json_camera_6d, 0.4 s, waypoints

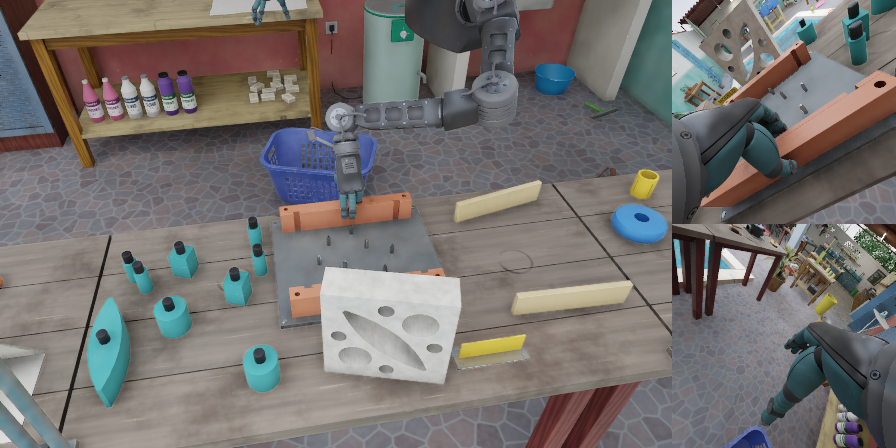R -231 -750 1852, 2 75 66, -90 31 -32, 96, tips 15 -12 123, 21 106 124, 4 106 125, -13 107 122. L 25 -39 1277, 3 76 65, -16 -64 75, 35, tips 15 -21 124, 23 -71 126, 6 -70 125, -10 -43 56. Base. Camera 1721, -2 -75 -66
{"right": {"position": [-0.231, -0.750, 1.852], "rotation": [0.444, 0.587, -0.677, -0.896, 0.307, -0.322], "gripper": 0.096, "thumb": [0.015, -0.012, 0.123], "index": [0.021, 0.106, 0.124], "middle": [0.004, 0.106, 0.125], "ring": [-0.013, 0.107, 0.122]}, "left": {"position": [0.025, -0.039, 1.277], "rotation": [-0.987, 0.127, -0.096, -0.156, -0.643, 0.750], "gripper": 0.035, "thumb": [0.015, -0.021, 0.124], "index": [0.023, -0.071, 0.126], "middle": [0.006, -0.070, 0.125], "ring": [-0.010, -0.043, 0.056]}, "base": [0.000, 0.000, 0.000]}

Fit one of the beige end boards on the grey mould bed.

{"right": {"position": [-0.231, -0.750, 1.852], "rotation": [0.444, 0.586, -0.677, -0.896, 0.307, -0.322], "gripper": 0.096, "thumb": [0.015, -0.012, 0.123], "index": [0.021, 0.106, 0.124], "middle": [0.004, 0.106, 0.125], "ring": [-0.013, 0.107, 0.122]}, "left": {"position": [0.025, -0.044, 1.272], "rotation": [-0.987, 0.127, -0.095, -0.155, -0.643, 0.750], "gripper": 0.045, "thumb": [0.015, -0.017, 0.124], "index": [0.023, -0.076, 0.125], "middle": [0.006, -0.076, 0.125], "ring": [-0.010, -0.041, 0.064]}, "base": [0.000, 0.000, 0.000]}
